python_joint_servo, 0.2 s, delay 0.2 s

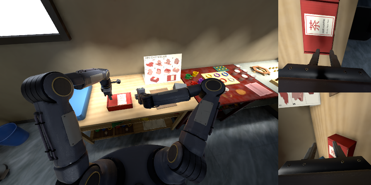R joints 31 56 62 124 45 -62 10, 533 -75 175, 80 16 -58, -59 -2 -81, 50. L joints -16 43 -9 81 -16 61 -71, 545 142 159, 0 0 -100, -100 -1 0, 30. Torso joints 510. Base. Head -9 49. Camera 51 -12 741, 65 -10 -75, -15 -99 0
right.servo_j([0.534, 0.976, 1.087, 2.158, 0.789, -1.074, 0.180])
right.gripper.move(0.050)
left.servo_j([-0.278, 0.752, -0.149, 1.406, -0.277, 1.062, -1.245])
left.gripper.move(0.030)
torso.move(0.510)
base.move(0.000, 0.000, 0.000)
head.move(-0.150, 0.850)

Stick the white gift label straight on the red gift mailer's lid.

left.servo_j([-0.203, 0.666, -0.148, 1.340, -0.277, 1.183, -1.360])
left.gripper.move(0.050)
